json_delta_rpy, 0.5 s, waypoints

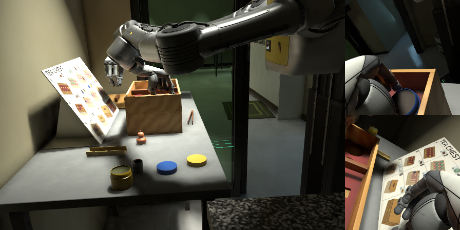R 724 -239 153, 3 9 -100, 34 93 9, 19, tips 16 33 134, 26 68 136, 7 68 135, -11 43 71. L 516 -28 120, -22 4 -97, 74 66 -14, 32, tips 13 -16 134, 16 -80 135, 7 -48 68, -11 -46 60. Base. Camera 489 986 372, 0 -95 -30, -100 1 -5

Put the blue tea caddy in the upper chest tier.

{"right": {"position": {"x": 0.1, "y": 0.2, "z": 0.0}, "thumb": {"thumb_x": -0.4, "thumb_y": -0.6, "thumb_z": 0.1}, "index": {"index_x": 0.0, "index_y": -0.1, "index_z": 0.0}, "middle": {"middle_x": 0.0, "middle_y": 0.1, "middle_z": 0.0}, "ring": {"ring_x": 0.0, "ring_y": 0.0, "ring_z": 0.1}}, "left": {"position": {"x": -0.1, "y": 0.5, "z": -0.9}, "grip": 0.32, "thumb": {"thumb_x": 0.0, "thumb_y": 1.1, "thumb_z": 0.1}, "index": {"index_x": -0.1, "index_y": -1.0, "index_z": 0.0}, "middle": {"middle_x": 0.0, "middle_y": 0.0, "middle_z": -0.1}, "ring": {"ring_x": 0.0, "ring_y": 0.0, "ring_z": -0.1}}}
